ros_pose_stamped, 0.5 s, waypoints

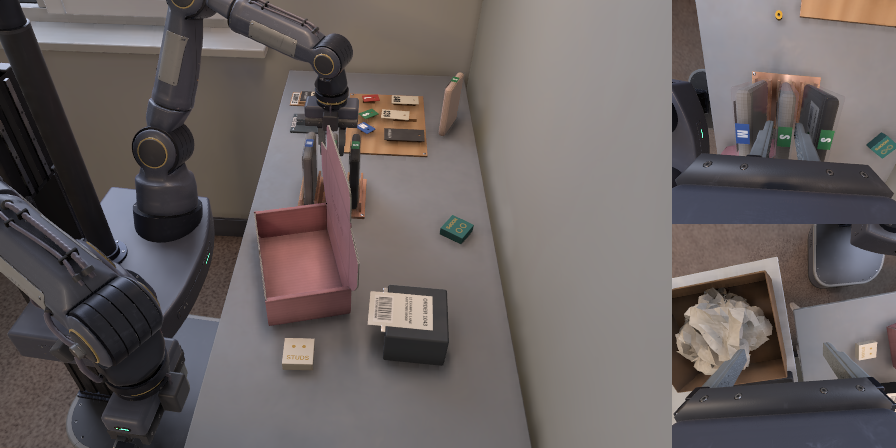R 342 -464 202, 0 0 -100, 0 100 0, 110. L 442 240 144, 0 0 -100, 100 8 0, 30. Base. Camera 612 -760 876, -11 72 -69, 99 16 0
right_pose: {position: {x: 0.3423, y: -0.4640, z: 0.2021}, orientation: {x: 0.000, y: -1.000, z: 0.000, w: 0.001}}
right_gripper: {position: 0.1100}
left_pose: {position: {x: 0.4423, y: 0.2396, z: 0.1441}, orientation: {x: -0.678, y: -0.735, z: -0.001, w: 0.001}}
left_gripper: {position: 0.0296}
base: {forward: 0.0000, left: 0.0000, turn_left: 0.000}

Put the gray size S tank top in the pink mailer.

right_pose: {position: {x: 0.3417, y: -0.4637, z: 0.2024}, orientation: {x: 0.000, y: -1.000, z: 0.000, w: 0.001}}
left_pose: {position: {x: 0.4416, y: 0.2387, z: 0.1387}, orientation: {x: -0.675, y: -0.738, z: 0.001, w: 0.001}}
left_gripper: {position: 0.0258}
base: {forward: 0.0001, left: -0.0002, turn_left: 0.000}
